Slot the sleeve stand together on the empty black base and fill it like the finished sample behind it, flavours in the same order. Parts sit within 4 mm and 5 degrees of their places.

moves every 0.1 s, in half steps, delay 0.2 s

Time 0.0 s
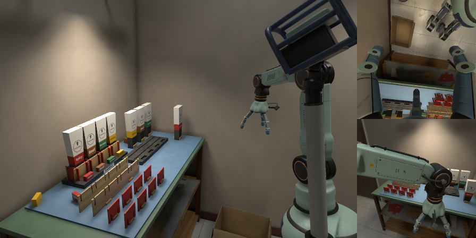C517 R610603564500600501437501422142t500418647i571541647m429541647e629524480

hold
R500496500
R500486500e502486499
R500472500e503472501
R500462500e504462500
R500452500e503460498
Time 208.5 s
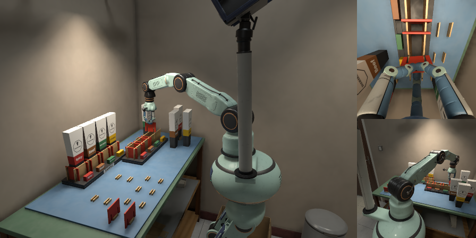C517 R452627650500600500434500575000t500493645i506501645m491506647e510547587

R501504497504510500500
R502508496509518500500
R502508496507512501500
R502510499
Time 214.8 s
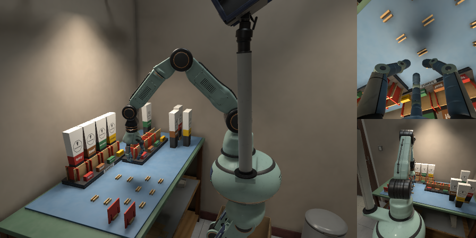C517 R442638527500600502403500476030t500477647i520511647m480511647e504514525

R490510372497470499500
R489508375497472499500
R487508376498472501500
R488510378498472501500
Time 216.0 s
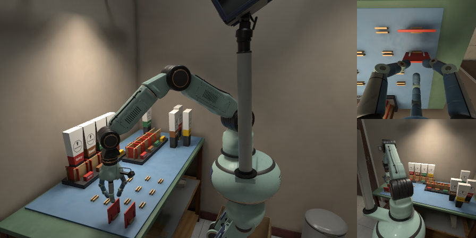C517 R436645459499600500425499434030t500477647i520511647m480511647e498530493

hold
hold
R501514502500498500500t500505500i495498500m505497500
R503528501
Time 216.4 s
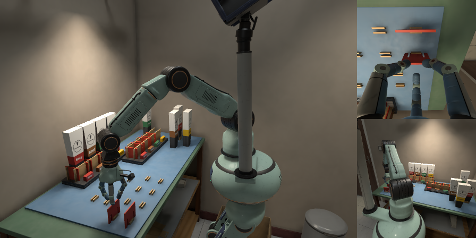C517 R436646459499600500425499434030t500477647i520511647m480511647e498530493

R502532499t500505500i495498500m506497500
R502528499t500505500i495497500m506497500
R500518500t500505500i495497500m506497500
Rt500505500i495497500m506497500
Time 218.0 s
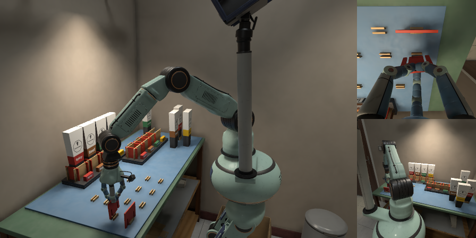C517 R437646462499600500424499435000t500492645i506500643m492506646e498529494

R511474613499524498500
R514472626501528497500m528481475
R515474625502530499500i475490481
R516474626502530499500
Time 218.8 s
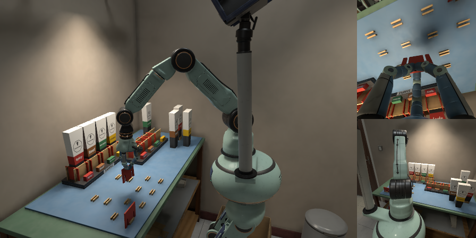C517 R443635512499600499405499468000t500492645i507500643m492506646e506512521

R515480627502528499500
R515480627502528499500
R514482630502530499500
R513484628502528499500
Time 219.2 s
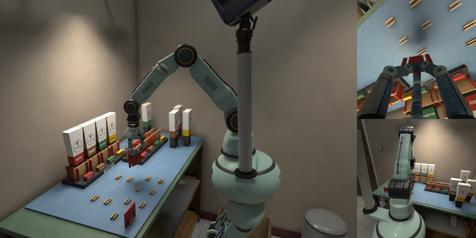C517 R446630540499600499401499489000t500492645i507500643m492506646e511508533

R513484628502528499500
R513484628502528499500
R512486631502530499500
R511488629502530499500
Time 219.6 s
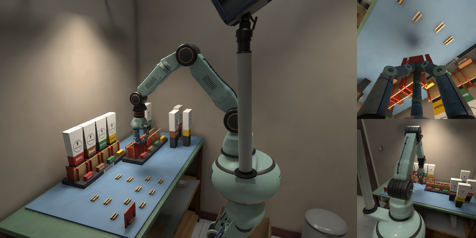C517 R449626569499600499401499510000t500492645i507500643m492506646e513509545

R510490628503528501500
R510492628503528501500
R509492630502530499500
R509494633500530500500
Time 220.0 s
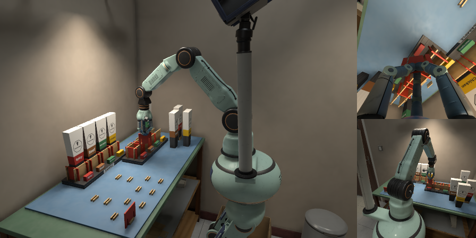C517 R452624597499600500405499532000t500492645i507500643m492506646e514514557

R508496631501530502500
R507498630503530501500
R506500628502530499500
R503502627502532499500
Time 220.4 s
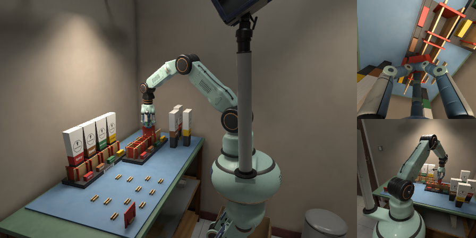C517 R454623626499600500415499552000t500492645i507500643m492506646e513524572

R503504627503534501500
R501506607501530502500
R498508582501526502500
R497514543
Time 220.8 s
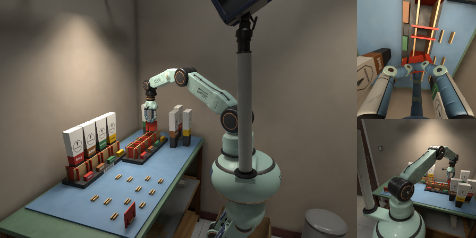C517 R455624651500600499430500571000t500492645i507500643m492506646e512545587

R497516515503504501500
R497510502
hold
hold
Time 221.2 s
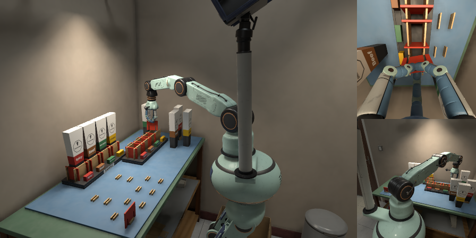C517 R455627657499600500434499575000t500492645i507500643m492506646e512554591

hold
R501502502500520500500
R500506504500538500500
R500508504500528500500
R501512502
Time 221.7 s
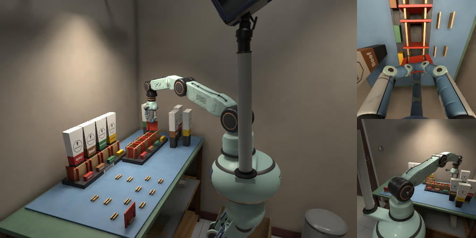C517 R455627657499600500442499581000t500492645i507500643m492506646e512555591

R500528500
R500546500
R500554500
R500548500
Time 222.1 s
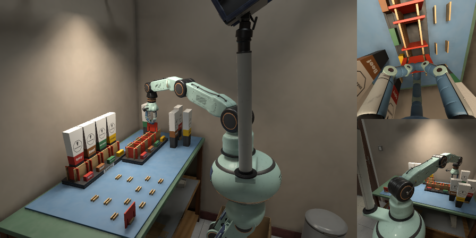C517 R455632658499600500449499586000t500492645i507500643m492506646e511557592

R500528500
R500508500
hold
hold
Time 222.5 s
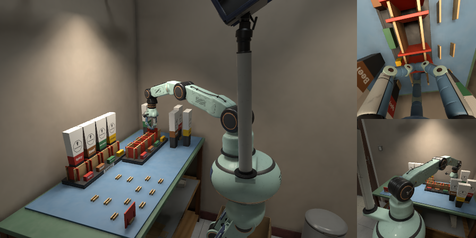C517 R455640658499600500449499586000t500492645i507499643m492506646e511560592

R498526501
R498550501
R498542501
hold
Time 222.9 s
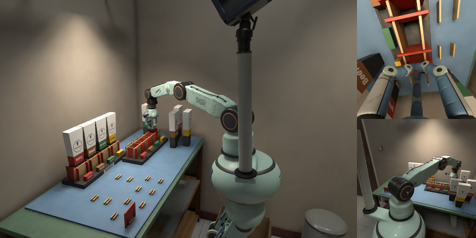C517 R455644657499600500449499586000t500492645i507499643m493506646e510563593

Rm527481476
hold
Rt500502497i496502501m512491490
Rt500491500i500505503m494504500
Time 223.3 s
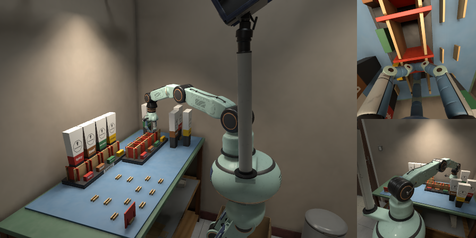C517 R455647657499600500449499586000t500491645i507499643m493506646e510564593

Rt500491500i499507504
Rt500496500i497511503m494504499
Rt500502500i497512503m493504499
R501502502499502498500t500508499i497513502m493504500
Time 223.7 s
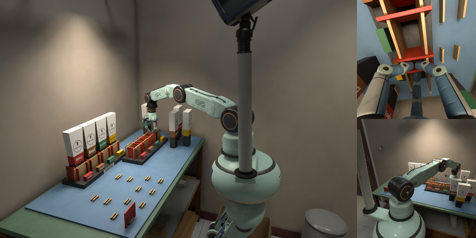C517 R455647657499600500449499586011t500484645i508501647m488509646e510564593

Ri497513501m495503501
Rt500502500i497512499
Ri496512498m500500501
Rt500498501i496511498
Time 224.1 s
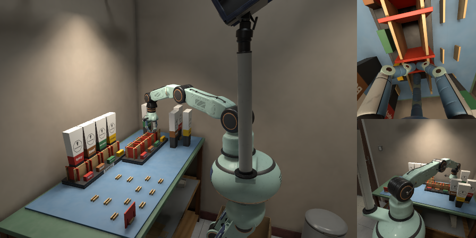C517 R455647657500600500449500586011t500490644i508504648m481512646e510565593

Rt500498501i494510498
Ri492508498
Ri490507498
R501500506i489506499
R501484506t500499500i488506499
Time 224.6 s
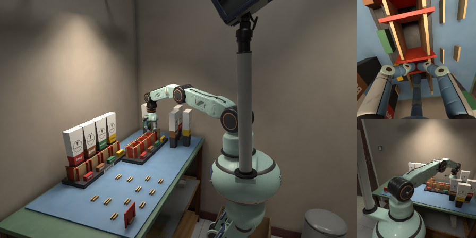C517 R455647657500600500449500586013t500489645i509505646m482512646e510565593

R503470505i488506499
R503474505i487505497
Ri488504495
Ri492505496
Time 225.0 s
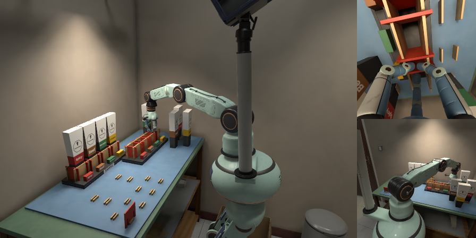C517 R455643657500600500449500586012t500487645i507505649m482512646e510563593

Ri498507498
Ri501508499
Ri502507499
Ri498504498
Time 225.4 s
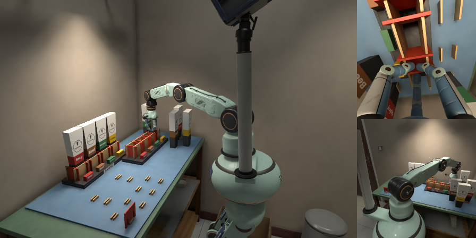C517 R455643657500600500449500586014t500487645i508506648m482512646e510563593

Ri493500496
Ri491500496
Rt500494502i499501498m501497500
R502490503t500490502i510506500m498499501
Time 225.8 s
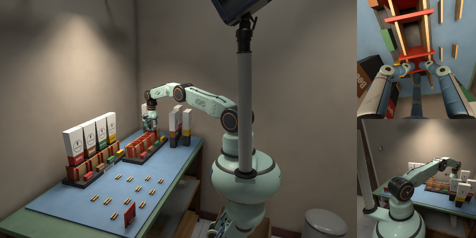C517 R455643657500600500449500586016t500487645i512507647m482512646e510563593

R501482502i512507499m498500500
R501480481501498502500i511507499
R500484452500496500500t500498500i504503500
R503486420500490500500i499500501
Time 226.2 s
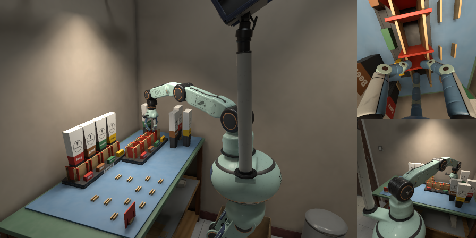C517 R455641657500600500449500586029t500478647i520511646m481511647e511558592

R504490397498480501500
R505490382498474501500i497498500
R505492375496472500500
R504496374496472500500
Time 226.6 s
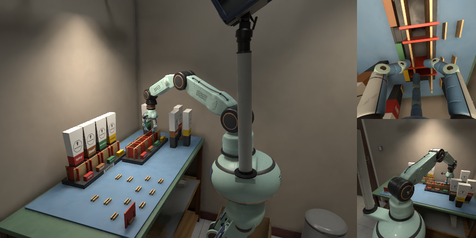C517 R455638639499600500440499580031t500477647i521512647m480511646e511536580

R503498374496472500500
R503500372496472500500
R503500372496472500500
R502500373496472500500
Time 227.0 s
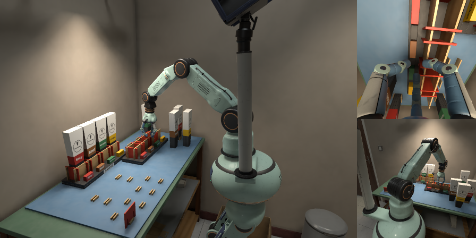C517 R455637612498600498425500566030t500477647i520511646m480511646e511522567

R502502373497472502500
R502502373497472502500
R502502373497470502500
R500504374497470502500
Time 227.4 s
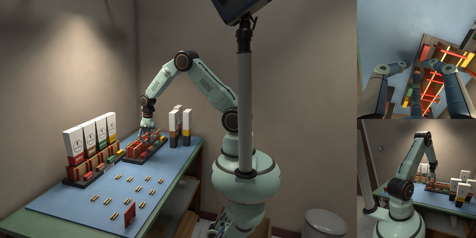C517 R456637584498600496413500549030t500477647i520511646m480511646e512513554

R500506374497470502500
R500504374495472503500
R502504373495470503500
R501506375497470502500
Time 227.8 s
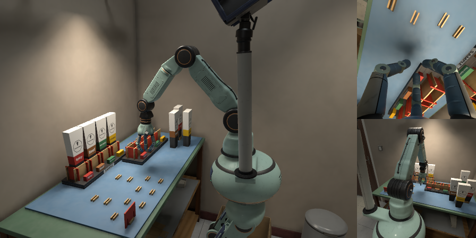C517 R456638556497600494404499528030t500477647i520511646m480511646e512509541

R499508376498472504500
R500506374496470505500
R501506375496470505500
R498508375496468505500
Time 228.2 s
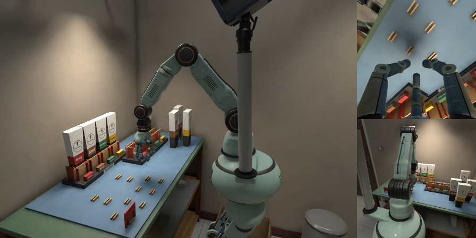C517 R455640529496600492400497506030t500477647i520511646m480511646e511508529

R498508375498468504500
R498508375498468504500
R499508372496468505500
R498508375497466506500
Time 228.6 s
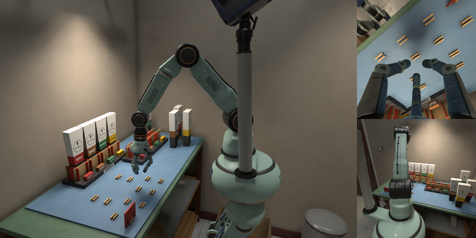C517 R455641501496599490402494483030t500477647i520511646m480511646e509510517

R499510376497464506500
R499510376497462506500
R498508379497460506500
R498506402497462506500
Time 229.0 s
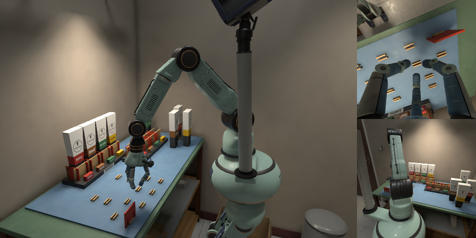C517 R455643474495599487410490458030t500477647i520511646m480511646e508514503

R499506429497468506500
R499510462498478504500
R498516485
R499516498498498501500
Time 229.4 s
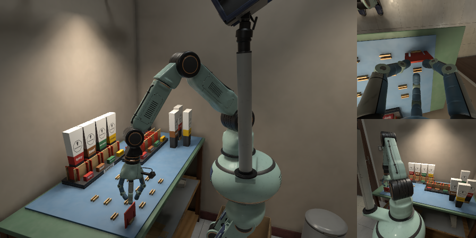C517 R455645454494599484424485436030t500477647i520511646m480511646e507518495

hold
hold
R499512498t500503500i499499500m501499500
R497526495t500505500i496498500m504498500
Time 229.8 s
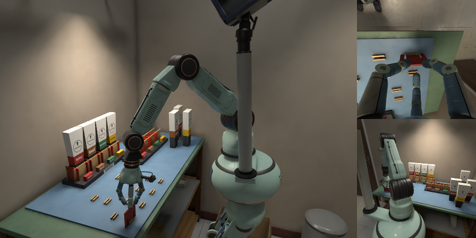C517 R455647454494598484426484435030t500477647i520511646m480511646e506519494

R499532494t500505500
R498526497t500505500i496498500m504498500
R499514498t500505500i496498500m504498500
R500506500t500505500i496498500m504498500
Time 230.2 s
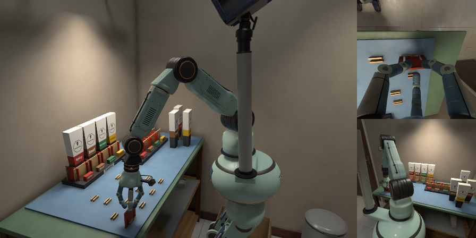C517 R454652453494598484426485435022t500482647i517510646m483510646e504523493

Rt500505500i496498500m504498500
Rt500505500i496498500m504498500
Rt500505500i496497500m504497500
Rt500506500i496497500m502499500
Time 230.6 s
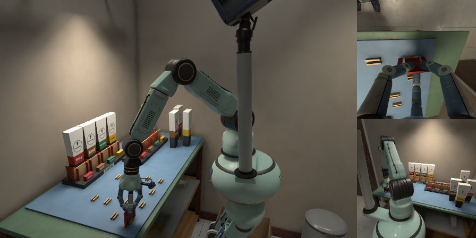C517 R454654453494598483426484435011t500488647i512507647m487507647e503523492

Rt500506500i496497500m500500499
Rt500505499i495498500m500500499
R500496500i495497500
R500474500t500507496i493496496m508495496
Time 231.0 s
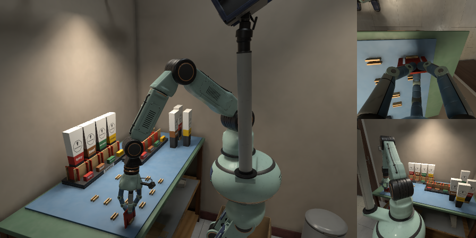C517 R454654453494598483426484435005t500493648i508505647m487508647e503523492

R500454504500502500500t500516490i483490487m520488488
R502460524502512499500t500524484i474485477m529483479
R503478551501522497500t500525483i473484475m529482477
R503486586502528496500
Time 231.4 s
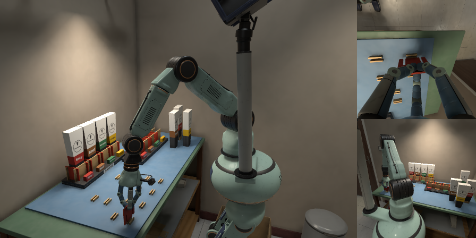C517 R454647454493598484425484436001t500495647i506504646m489507646e506518495

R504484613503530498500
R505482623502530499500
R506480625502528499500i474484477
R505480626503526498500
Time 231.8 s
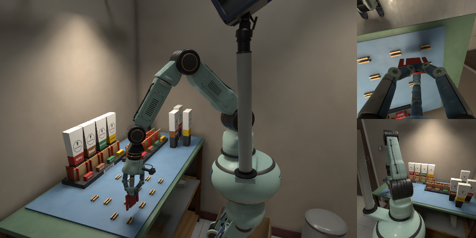C517 R455643474492599486413486453000t500496646i505504646m489507646e509512507

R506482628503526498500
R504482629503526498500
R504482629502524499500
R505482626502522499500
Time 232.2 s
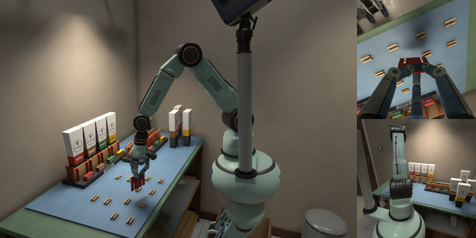C517 R456639501490599489405487471000t500496646i505504646m489507646e513506520

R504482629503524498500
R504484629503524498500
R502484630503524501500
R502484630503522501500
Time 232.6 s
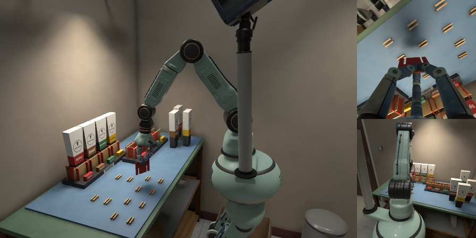C517 R457635529490599491401489489000t500496646i505504646m489507646e517504532

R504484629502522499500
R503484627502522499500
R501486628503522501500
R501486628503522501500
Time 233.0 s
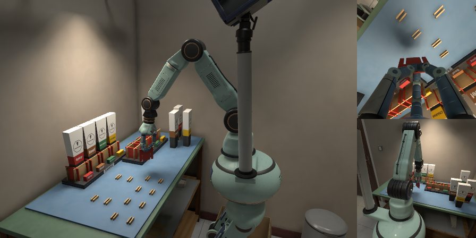C517 R458632558488599494401488506000t500496646i505504646m489507646e520504544

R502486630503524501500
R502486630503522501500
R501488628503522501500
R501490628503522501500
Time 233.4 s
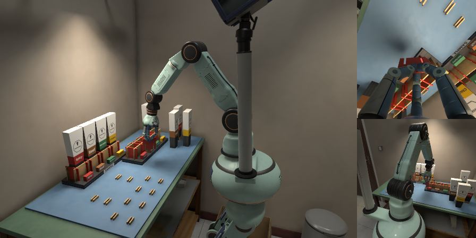C517 R459629586487599496403488522000t500496646i505504646m489507646e521507555

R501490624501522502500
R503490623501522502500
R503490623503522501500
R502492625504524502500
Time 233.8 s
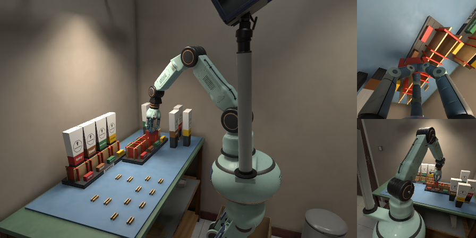C517 R460626613486599499408487538000t500496646i505504646m489507646e520514567

R499494625502524503500
R499496629501524502500
R501496628501526502500
R499498629500528504500
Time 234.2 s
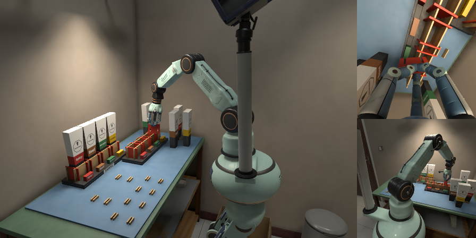C517 R460624641485599502416486553000t500496646i505504646m489507646e520526581

R498500623500528504500
R500504601502528503500
R497506573503524505500
R496510537502514503500
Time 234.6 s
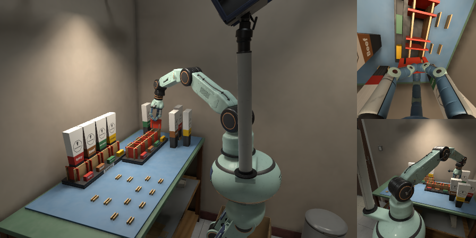C517 R461624667484599504429486569000t500496646i505504646m489507646e520548595

R498516513
R498512501
hold
hold
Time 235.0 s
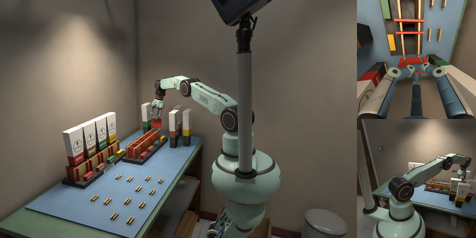C517 R461627674483598506436484575000t500496646i505504646m489507646e520556598

hold
R501502497503502498500
R502504492504504495500
R502506492502502495500
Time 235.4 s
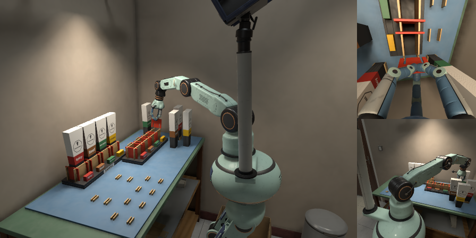C517 R461628674483598507436484575000t500496646i505504646m489507646e519555598

R499512498
R498530501
R500546500
R501554497
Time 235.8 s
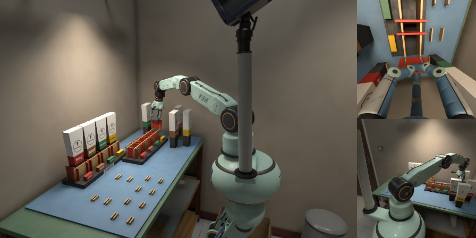C517 R461630673485599508436484576000t500496646i505504646m489507646e518555597

R500546500
R500528500
hold
R500500500
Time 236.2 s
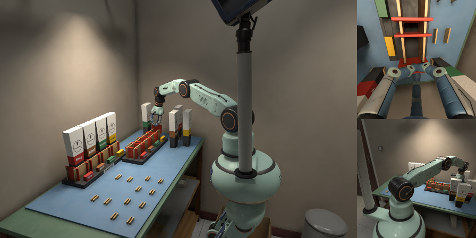C517 R461640673486599508436485576000t500496646i505504646m489507646e518559598

R500500500
R500504500
R498528501
R498548501
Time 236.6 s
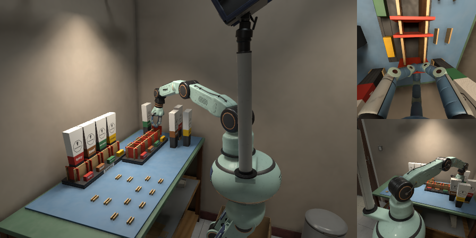C517 R461640673485599508436484576000t500496646i505504646m489507646e518559598

R498538501
hold
hold
hold
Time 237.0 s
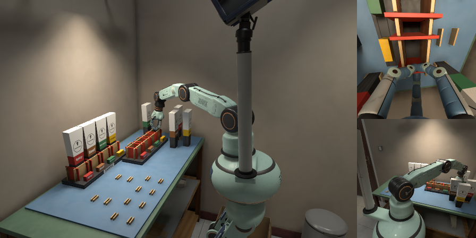C517 R460647673485599508436484576000t500496646i505504646m489507646e517563599

R500502500t500523484
Rt500492500i503501501m496503499
Rm494504499
Ri503501501m494504499
Rt500497501m493503499
